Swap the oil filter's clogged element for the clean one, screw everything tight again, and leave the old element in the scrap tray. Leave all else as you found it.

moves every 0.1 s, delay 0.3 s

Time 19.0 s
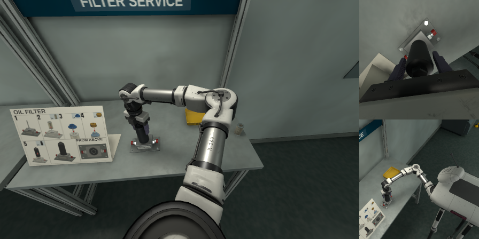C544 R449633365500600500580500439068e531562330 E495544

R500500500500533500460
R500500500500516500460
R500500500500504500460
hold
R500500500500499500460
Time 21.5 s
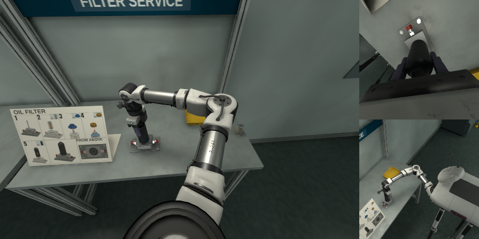C544 R449632366499600501495499600057e533569331 E495544

R500500500499440499500
R500500500499441499500
R500500500499441499500
R500500500499440499500
R500500500499440499500e498505501
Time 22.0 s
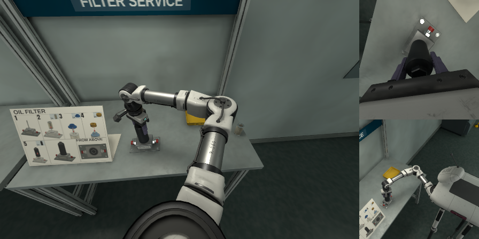C544 R449632366499600501408499540057e533571331 E495544

R500500500499445499500
R500500500499453499500
R500500500499467499500
R500500500499484499500
hold
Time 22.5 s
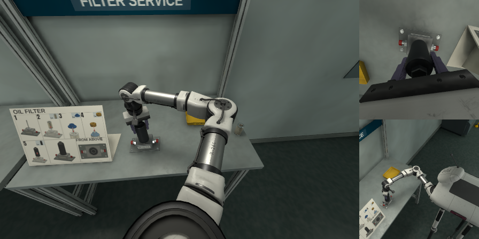C544 R449631366499600501426499433057e533572331 E495544

hold
R500500500499500499511
hold
hold
hold
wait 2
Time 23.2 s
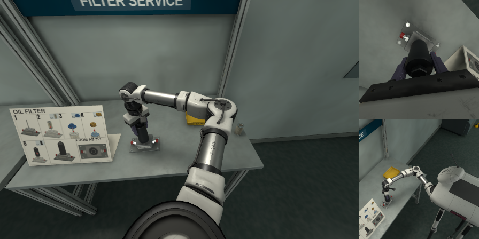C544 R449631366499600501436500423057e533572331 E495544

R500500499500503499500
R500500499500517499500
R500500500500533500500
R500500501501547500500
R500500500501555500500
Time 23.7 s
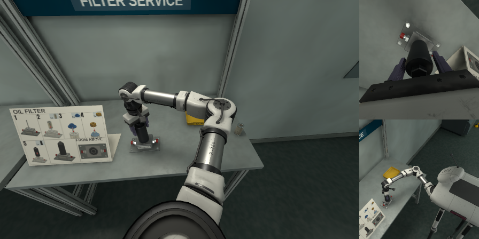C544 R449631365500600500432500426068e533572331 E495544

R500500500501558500500
R500500500500559500500e500499500
R500500500500560500500
R500500500501560500500
R501500500501560499500
